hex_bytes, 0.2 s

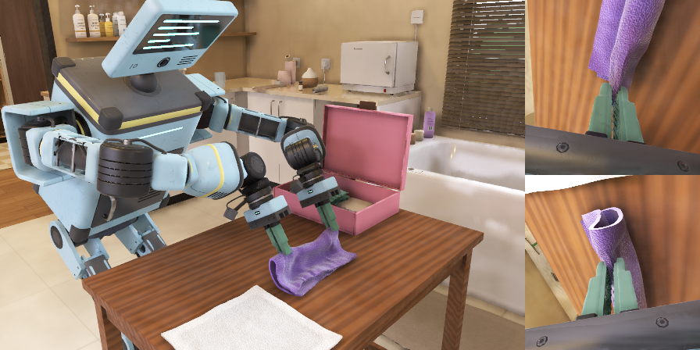R 38 492 930, 40 86 -30, -59 50 64, 5. L 169 493 1055, 36 86 -36, -58 50 64, 4. Base. Camera 1287, -1 31 95, 100 3 0

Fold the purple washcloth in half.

8088F583B8558037EAF067FE90882884B8057E1FFF800800800
